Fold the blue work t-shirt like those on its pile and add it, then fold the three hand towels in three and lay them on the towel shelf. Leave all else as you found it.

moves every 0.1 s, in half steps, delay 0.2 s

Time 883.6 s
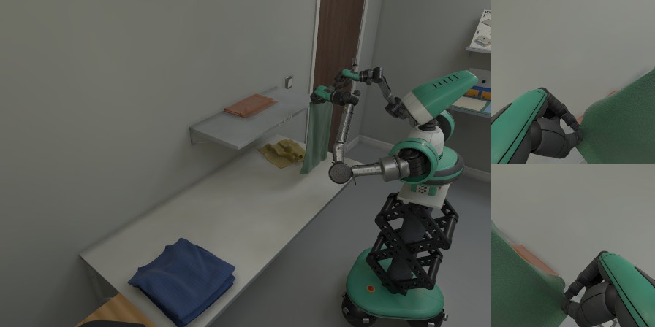C533 R617665702438574524431433527000t515532624i517547624m506545563r490543556l478542551e714705720 L580664650456574551548567444000t515459624i517444626m506455563r490457556l478458551e598715565

hold
hold
hold
hold
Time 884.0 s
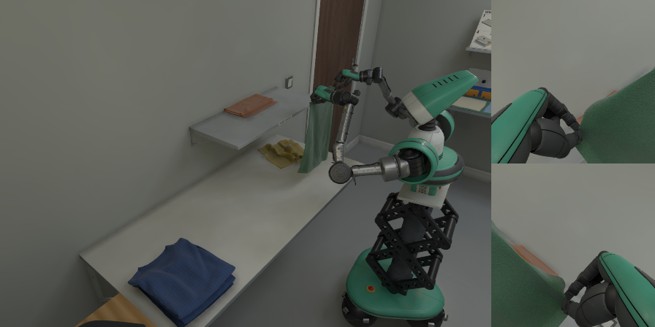C533 R617665702438574524431433527000t515532624i517547624m506545563r490543556l478542551e714705720 L580664650456574551548567444000t515459624i517444626m506455563r490457556l478458551e598715565

hold
B499501500
B497505499
B494511498
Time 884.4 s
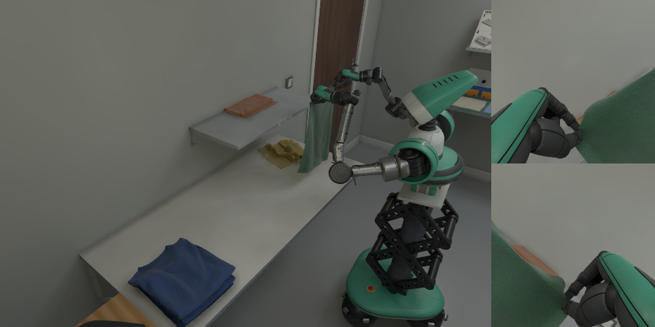C533 R617665702438574524431433527000t515532624i517547624m506545563r490543556l478542551e714705720 L580664650456574551548567444000t515459624i517444626m506455563r490457556l478458551e598715565

B490518498
B487523498
B484528497
B482533495
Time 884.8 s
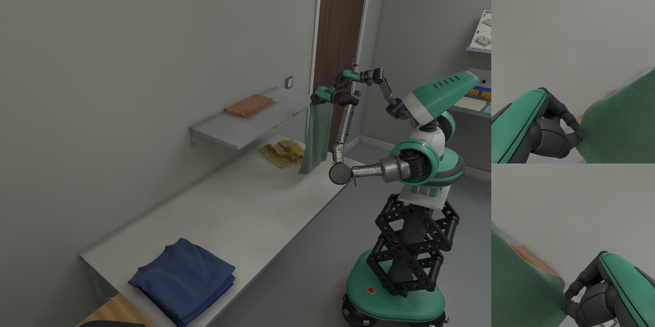C533 R617665699438574524431433527000t515532624i517547624m506545563r490543556l478542551e714705715 L580664647456574551548567443000t515459624i517444626m506455563r490457556l478458551e598715561

B480537495
B478540495
B476543495
B474546494
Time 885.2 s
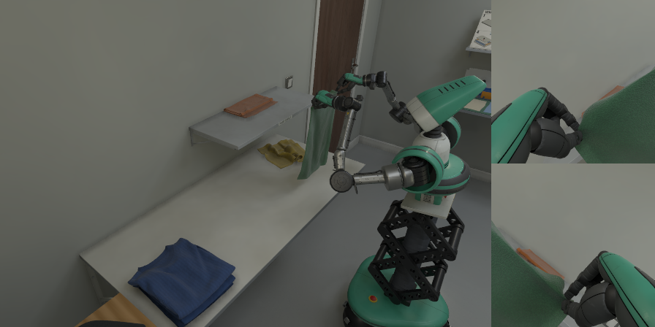C533 R617665685438574525431433528000t515532624i517547624m506545563r490543556l478542551e714705700 L579664633457574551547567443000t515459624i517444626m506455563r490457556l478458551e596714547

B474548493
B473549493
B473549493
B473549494
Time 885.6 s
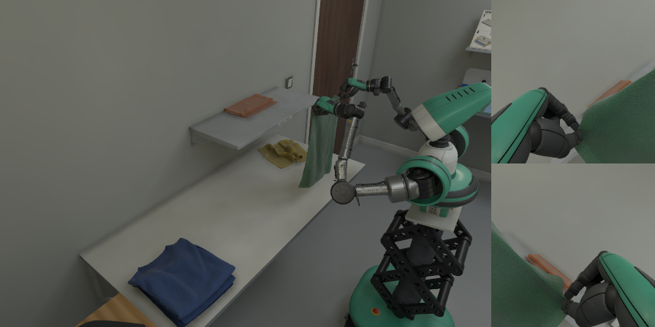C533 R616665664438574526432433529000t515532624i517547624m506545563r490543556l478542551e714705679 L577664614458574552546567442000t515459624i517444626m506455563r490457556l478458551e593715527

B473548494
B474547494
B475544494
B477541495
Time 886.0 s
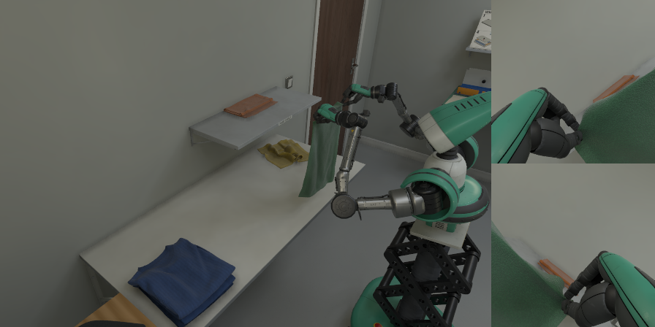C533 R614665643439574527432433530000t515532624i517547624m506545563r490543556l478542551e712705655 L575664593459574553545567441000t515459624i517444626m506455563r490457556l478458551e589715506

L500500504 B479537495
B482534496
B484529496
B487524497
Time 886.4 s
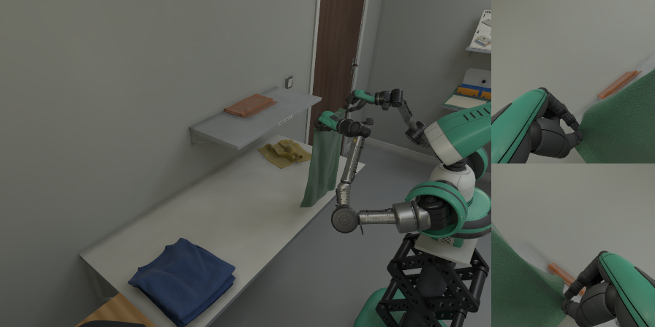C533 R613664622439574529433433532000t515532624i517547624m506545563r490543556l478542551e711705632 L573664573460574554544567441000t515459624i517444626m506455563r490457556l478458551e584715485

B490518498
B493512499
B496506499
R503500506
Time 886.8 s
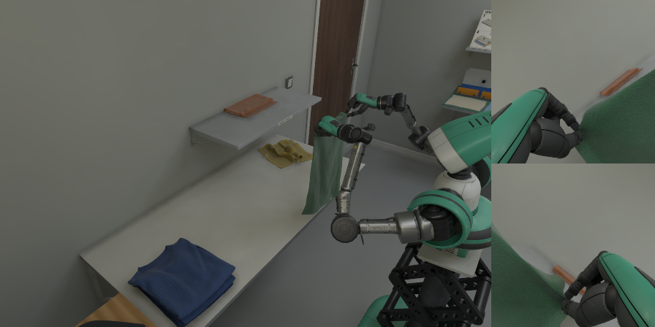C533 R612664613440574529433433532000t515532624i517547624m506545563r490543556l478542551e710705624 L571664564460574554544567440000t515459624i517444626m506455563r490457556l478458551e583715478

hold
hold
hold
hold
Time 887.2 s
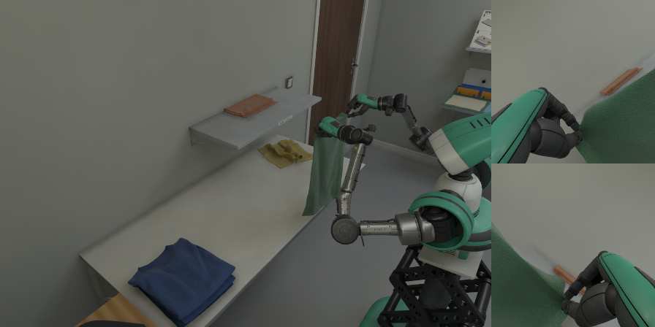C533 R612664612440574529433433532000t515532624i517547624m506545563r490543556l478542551e710705622 L571664563460574554544567440000t515459624i517444626m506455563r490457556l478458551e583715476

hold
hold
hold
hold
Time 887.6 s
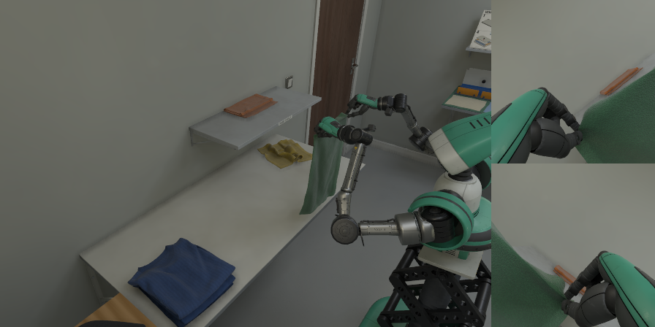C533 R612664612440574529433433532000t515532624i517547624m506545563r490543556l478542551e710705622 L571664563460574554544567440000t515459624i517444626m506455563r490457556l478458551e583715476

hold
hold
hold
hold
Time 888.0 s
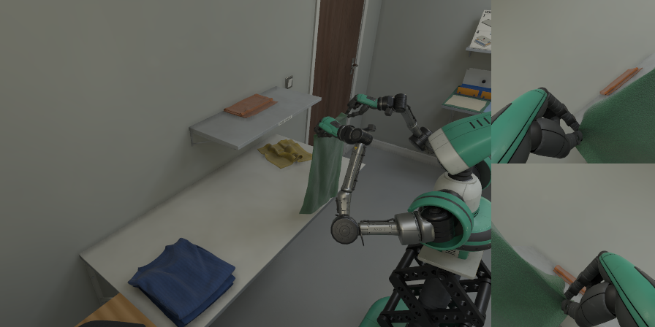C533 R612664612440574529433433532000t515532624i517547624m506545563r490543556l478542551e710705622 L571664563460574554544567440000t515459624i517444626m506455563r490457556l478458551e582715476

R502510500 L502510500
R504522500 L502522500
R504534500 L504534498
R504540502 L504540498
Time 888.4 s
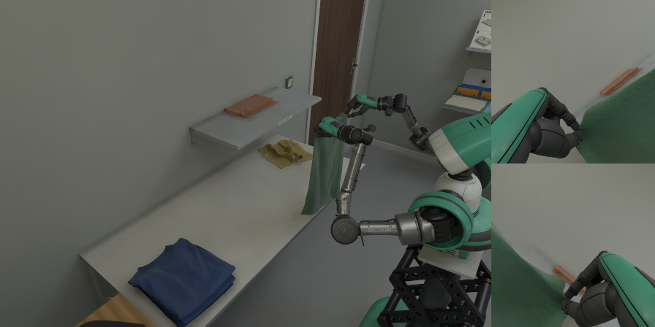C533 R612666612440574529433433532000t515532624i517547624m506545563r490543556l478542551e711706622 L571666563460574554544567440000t515459624i517444626m506455563r490457556l478458551e583716475

R506548499 L504548498
R506552499500500498500 L504552498498500498500
R506554501 L504554498
R506554501 L504554500
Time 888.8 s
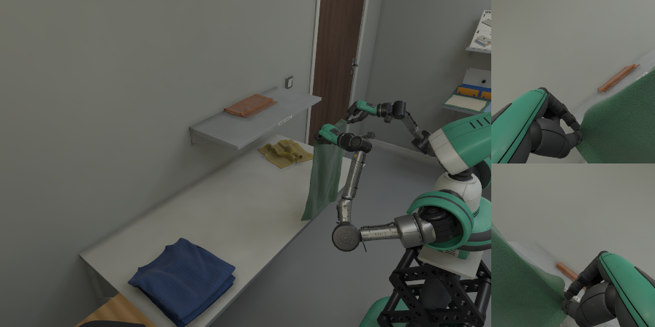C533 R613674612440574529433433532000t515532624i517547624m506545563r490543556l478542551e715710622 L572673563460574554544567440000t515459624i517444626m506455563r490457556l478458551e584721472

R506554499 L504556500
R506552499 L506554497
R506550499500500498500 L504550498
R506544499 L504544498498500498500
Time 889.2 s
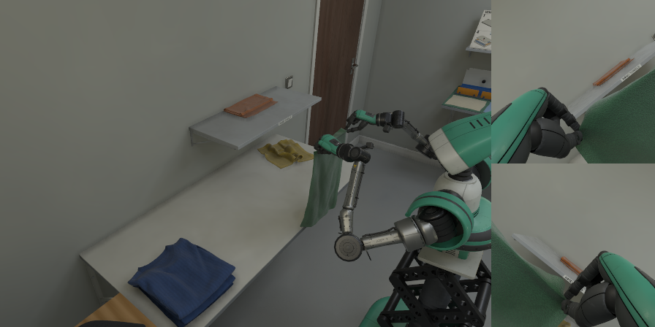C533 R614685612440575529433434532000t515532624i517547624m506545563r490543556l478542551e722716621 L573685563461575554544566440000t515459624i517444626m506455563r490457556l478458551e586729467

R504536502 L504536498
R504528502e522504498 L502528498
R502516500 L502516500
hold
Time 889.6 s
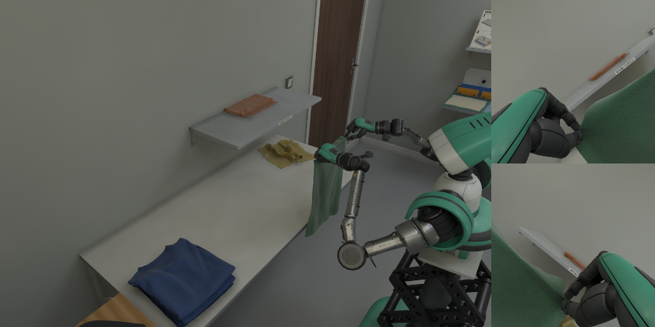C533 R615695612441575529432434533000t515532624i517547624m506545563r490543556l478542551e727720620 L573695563461575553545566439000t515459624i517444626m506455563r490457556l478458551e589734462

L500500500
hold
hold
hold
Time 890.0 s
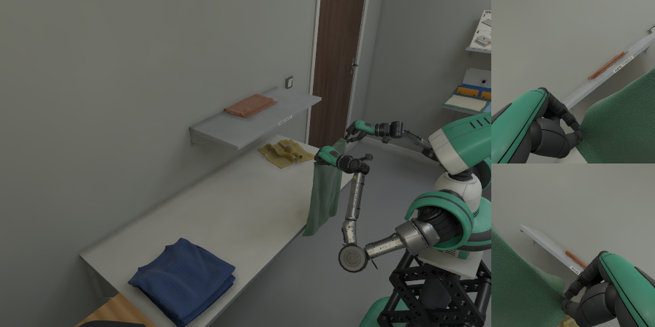C533 R615697612441575529432434533000t515532624i517547624m506545563r490543556l478542551e728720620 L574697563461576553545566439000t515459624i517444626m506455563r490457556l478458551e589735461

R502500500
hold
hold
hold
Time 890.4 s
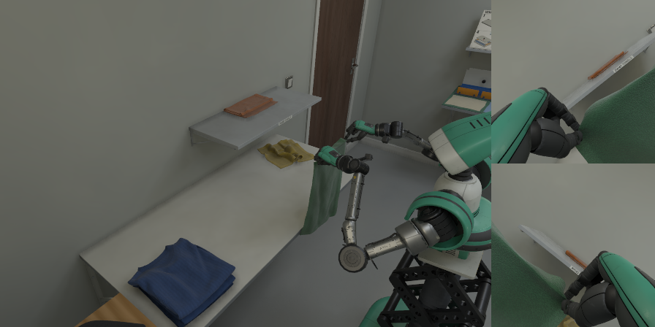C533 R615697612441575529432434533000t515532624i517547624m506545563r490543556l478542551e728720620 L574697563461576553545565439000t515459624i517444626m506455563r490457556l478458551e589735461

hold
hold
hold
hold
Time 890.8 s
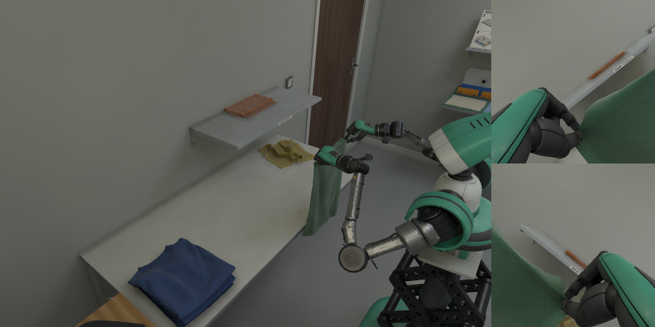C533 R615697612441575529432434533000t515532624i517547624m506545563r490543556l478542551e729720620 L574697563461576553545565439000t515459624i517444626m506455563r490457556l478458551e589735461

hold
hold
hold
hold
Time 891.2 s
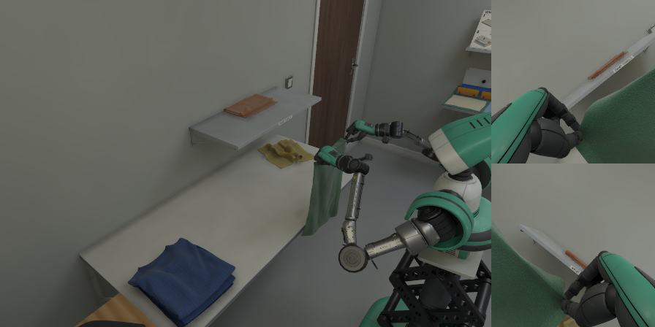C533 R615697612441575529432434533000t515532624i517547624m506545563r490543556l478542551e729720620 L574697563461576553545565439000t515459624i517444626m506455563r490457556l478458551e589735461

hold
hold
hold
R496508504 L494508503
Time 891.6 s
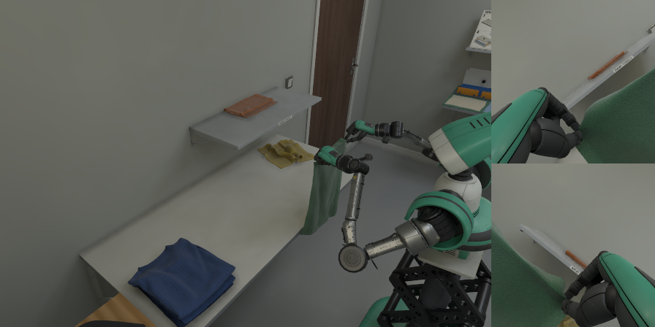C533 R615697612441575529432434533000t515532624i517547624m506545563r490543556l478542551e729720620 L574697563461576553545565439000t515459624i517444626m506455563r490457556l478458551e589735461

R491518509 L491518507
R485528513 L485528511
R481532516 L481532514
R480538518500502498500 L479536516500498500500
R480540518 L478540518
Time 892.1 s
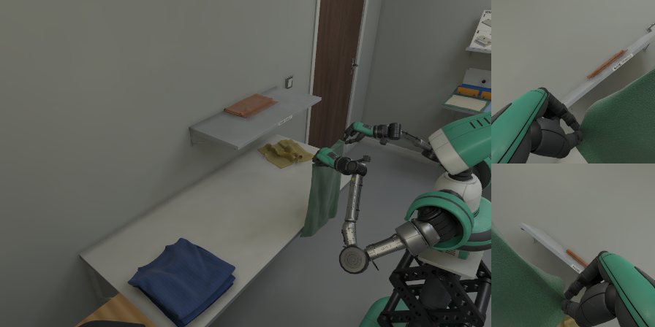C533 R613701614441575528432434533000t515532624i517547624m506545563r490543556l478542551e729722620 L571701564461576553545565439000t515459624i517444626m506455563r490457556l478458551e591737460

R478544520 L476544520
R474546522 L474546520498500500500
R472548523498502498500 L474548522498498498500
R472550525 L472548523
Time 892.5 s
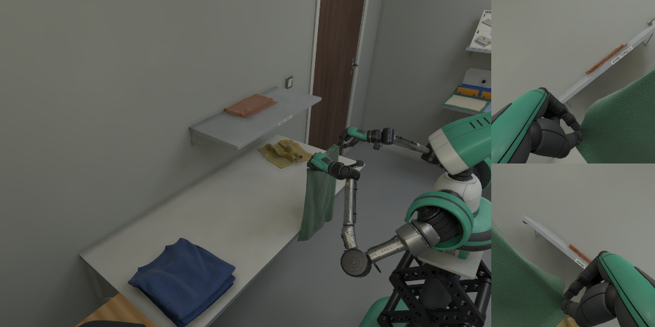C533 R609709617442576529432435533000t515532624i517547624m506545563r490543556l478542551e728725619 L567709568461576552545565439000t515459624i517444626m506455563r490457556l478458551e592740460

R472550525 L472550525e508512499
R472552525 L470552523
R472550525 L470550523
R472550525502502500500e487516493 L470550523500498500500
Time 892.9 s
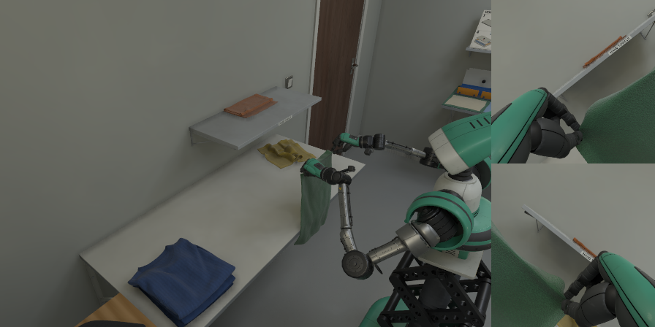C533 R602719623443577528431436535000t515532624i517547624m506545563r490543556l478542551e725729617 L561719573461577551546564439000t515459624i517444626m506455563r490457556l478458551e594743460

R472548525e485514493 L470548523
R472546525 L472546523
R474544522 L474542522
R476540520500502500500 L476540520
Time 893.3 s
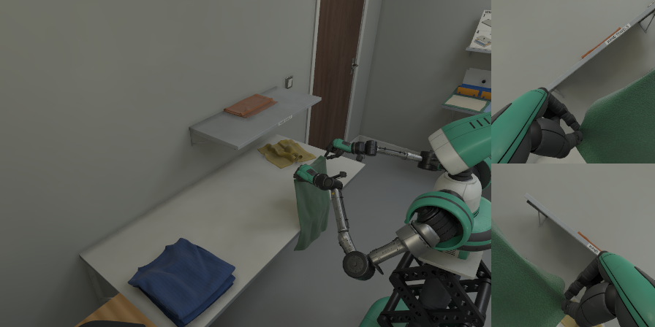C533 R596730628443577529432436535000t515532624i517547624m506545563r490543556l478542551e722733615 L555730578461577551547564439000t515459624i517444626m506455563r490457556l478458551e596746462

R480536518 L478536518
R481532518 L479532516
R483526516 L483526514500498500500
R487520511 L487520509
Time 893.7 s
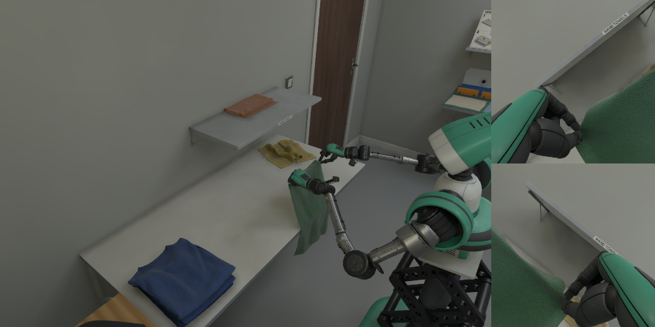C533 R591738632443577530432436535000t515532624i517547624m506545563r490543556l478542551e719736613 L550739583461577551547564439000t515459624i517444626m506455563r490457556l478458551e598747465

R493512507 L492510505
hold
L500498500
hold
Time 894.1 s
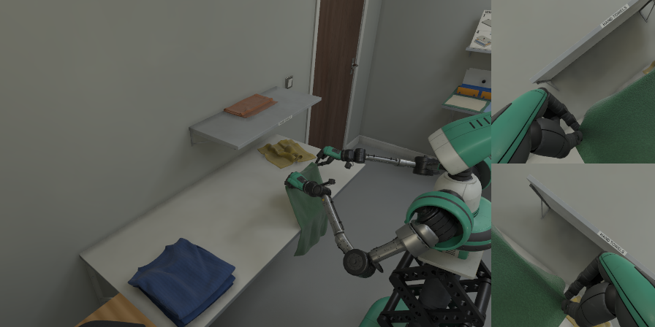C533 R588743635443577530432436536000t515532624i517547624m506545563r490543556l478542551e716738612 L547743585461577550548564439000t515459624i517444626m506455563r490457556l478458551e598748467

hold
hold
hold
B501500500
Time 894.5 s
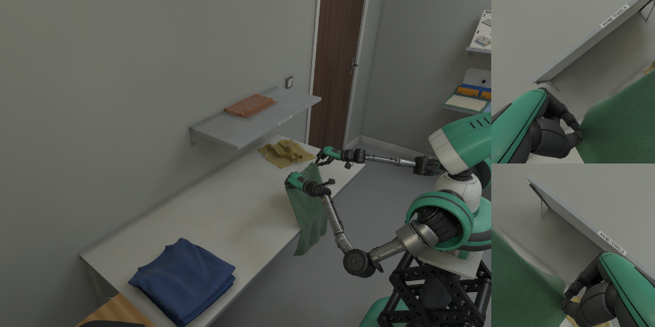C533 R588743635443577530432436536000t515532624i517547624m506545563r490543556l478542551e716738612 L547743585461577550547564439000t515459624i517444626m506455563r490457556l478458551e599748468

B505500500
B511500500
B517500500
L494504503500500500500 B523499499
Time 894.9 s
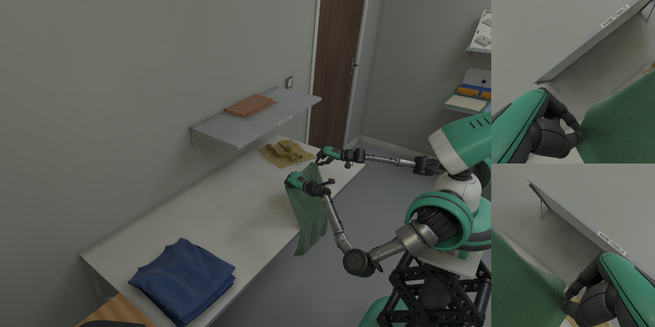C533 R588743635443577530432436535000t515532624i517547624m506545563r490543556l478542551e716738612 L546743585460577550547564440000t515459624i517444626m506455563r490457556l478458551e598748468

B528499499
B532499499
B534500500
B537499500
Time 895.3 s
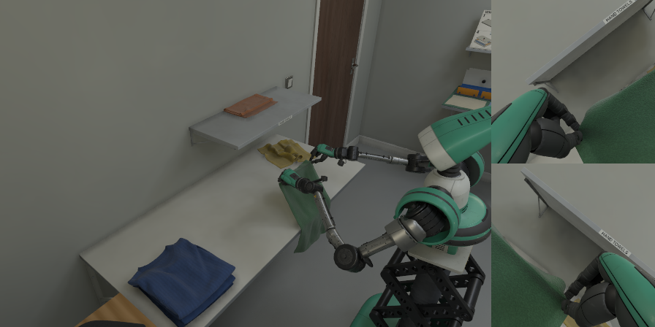C533 R580743642443577530432436536000t515532624i517547624m506545563r490543556l478542551e709738618 L538743593460577551547564440000t515459624i517444626m506455563r490457556l478458551e591748474

B539499499
B540499499
B540500499
B539499500
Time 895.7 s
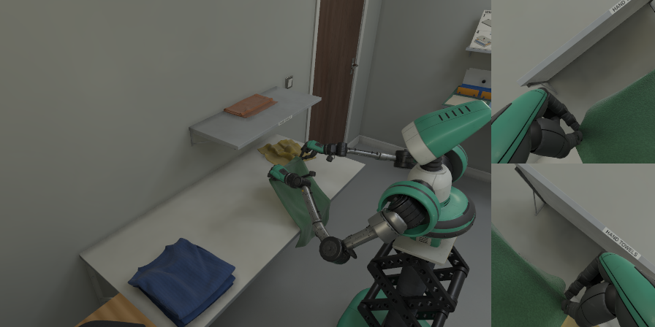C533 R568743652443577530432436536000t515532624i517547624m506545563r490543556l478542551e698738628 L527743603461577551547564439000t515459624i517444626m506455563r490457556l478458551e580748484

B537499499
B534499499
B531500499
B527500500
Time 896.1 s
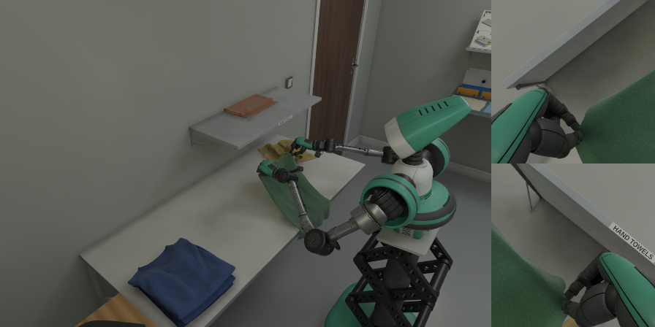C533 R556743663443577530432436536000t515532624i517547624m506545563r490543556l478542551e686738639 L515743614461577551547564439000t515459624i517444626m506455563r490457556l478458551e567748495

B522500500
B516499500
B511499500
hold
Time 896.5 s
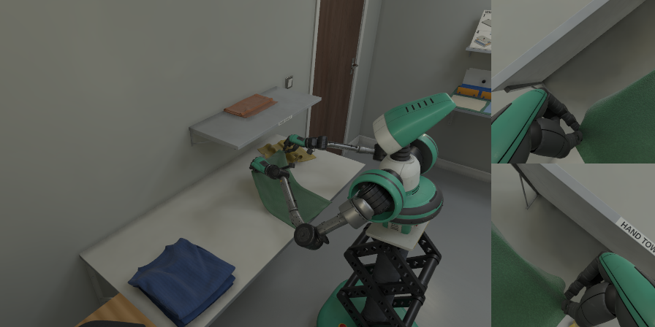C533 R547744671444577530432436536000t515532624i517547624m506545563r490543556l478542551e676738647 L506744622461577551547564439000t515459624i517444626m506455563r490457556l478458551e557748504

hold
hold
hold
hold
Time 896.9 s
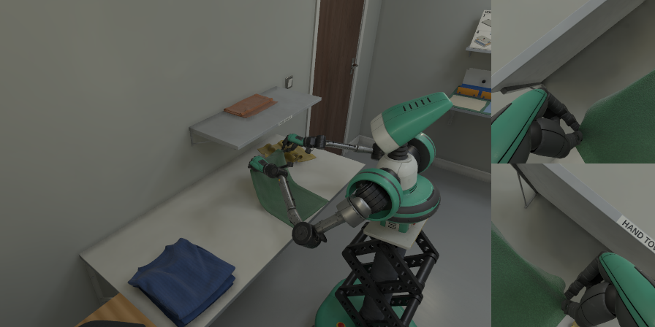C533 R547743672443577530432436536000t515533624i517547624m506545563r490543556l478542551e675738648 L505743622461577551547564439000t515459624i517444626m506455563r490457556l478458551e556748505

hold
hold
hold
hold
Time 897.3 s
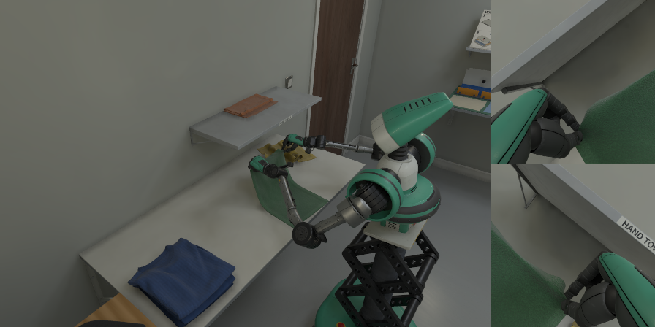C533 R547743672443577530432436536000t515533624i517547624m506545563r490543556l478542551e675738648 L505743622461577551547564439000t515459624i517444626m506455563r490457556l478458551e557748504

hold
hold
R492504505 L492502505
R485508509502500502500 L485506509502500502500
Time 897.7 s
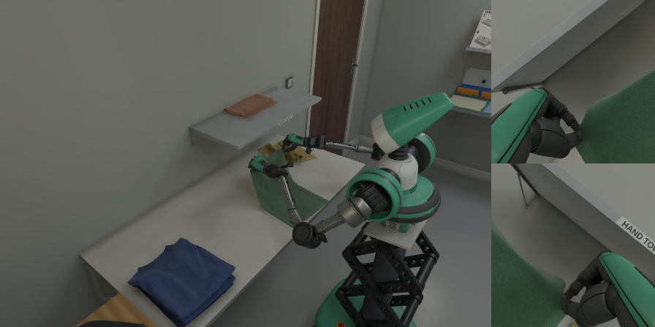C533 R547743672443577530432436536000t515533624i517547624m506545563r490543556l478542551e675738648 L505743622461577551547564439000t515459624i517444626m506455563r490457556l478458551e557748504

R477510514502502504500 L477512514504498504500
R474512518503502506500 L474514518504498504500
R470516523503502506500 L470514521504498504500
R468518523503502506500 L466516521504498504500
